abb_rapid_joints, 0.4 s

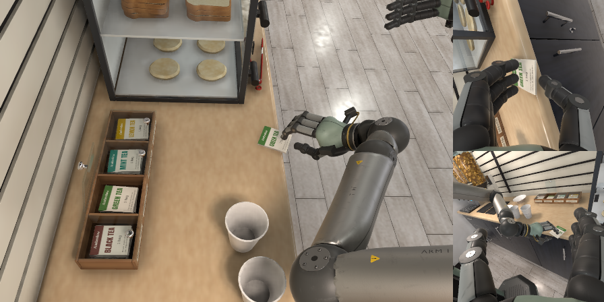R joints 13 56 3 119 -61 35 159, 465 -162 1206, 15 97 -17, 96 -19 -23, 126, tips 0 -75 145, 23 74 147, 0 74 147, -23 74 147. L joints 49 31 -88 113 -1 -86 96, 561 58 936, 76 8 -64, -63 -12 -77, 30, tips 0 25 145, 23 -23 147, 0 -23 146, -23 -23 146. Torso joints 821. Camera 322 617 1630, 38 -47 -80, -72 -69 6
T_ROB_R: MoveAbsJ [12.7,55.6,3.1,119.1,-61.0,34.6,159.4], vmax, fine, tool0;
T_ROB_R: g_MoveTo 126.1;
T_ROB_R: Set_thumb [0.0,-75.3,145.1];
T_ROB_R: Set_index [23.0,73.6,146.7];
T_ROB_R: Set_middle [0.0,73.6,146.7];
T_ROB_R: Set_ring [-23.0,73.6,146.7];
T_ROB_L: MoveAbsJ [49.1,31.4,-87.6,112.7,-1.2,-85.8,96.0], vmax, fine, tool0;
T_ROB_L: g_MoveTo 29.9;
T_ROB_L: Set_thumb [0.0,24.9,144.7];
T_ROB_L: Set_index [23.0,-22.8,146.6];
T_ROB_L: Set_middle [0.0,-22.7,146.4];
T_ROB_L: Set_ring [-23.0,-23.0,146.2];
Set_torso [821.3];

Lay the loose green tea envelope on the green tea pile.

T_ROB_L: MoveAbsJ [49.5,31.5,-88.1,112.3,-2.7,-85.3,94.1], vmax, fine, tool0;
T_ROB_L: g_MoveTo 30.2;
T_ROB_L: Set_thumb [0.0,25.4,144.5];
T_ROB_L: Set_index [23.0,-22.7,146.6];
T_ROB_L: Set_middle [0.0,-23.4,146.3];
T_ROB_L: Set_ring [-23.0,-23.2,146.2];
